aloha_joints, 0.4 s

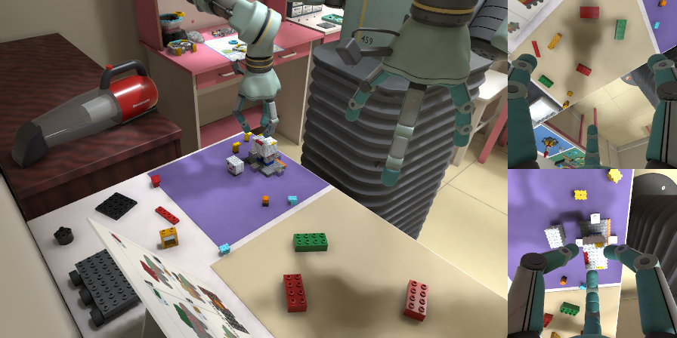R joints 93 26 -97 117 -119 102 88, 399 -76 115, -5 -1 -100, -87 48 4, 38, tips 0 -29 149, 21 13 148, -24 14 148. L joints 121 53 -100 96 -116 128 -92, 470 324 321, 0 0 -100, 0 -100 0, 142, tips 0 82 147, 71 -41 147, -71 -41 147. Torso joints 304. Base. Camera 860 542 577, -47 -64 -61, -82 57 2
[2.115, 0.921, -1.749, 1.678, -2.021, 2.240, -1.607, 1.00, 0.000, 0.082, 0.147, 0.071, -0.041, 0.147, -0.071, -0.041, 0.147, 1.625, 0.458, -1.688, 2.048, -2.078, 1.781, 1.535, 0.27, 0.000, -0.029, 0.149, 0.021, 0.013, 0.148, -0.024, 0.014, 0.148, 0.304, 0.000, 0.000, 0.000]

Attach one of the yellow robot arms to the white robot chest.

[2.115, 0.922, -1.749, 1.678, -2.021, 2.240, -1.607, 1.00, 0.000, 0.082, 0.147, 0.071, -0.041, 0.147, -0.071, -0.041, 0.147, 1.583, 0.418, -1.842, 1.481, -1.818, 2.003, 1.179, 0.20, 0.000, -0.022, 0.146, 0.020, 0.011, 0.147, -0.020, 0.012, 0.147, 0.304, 0.000, 0.000, 0.000]
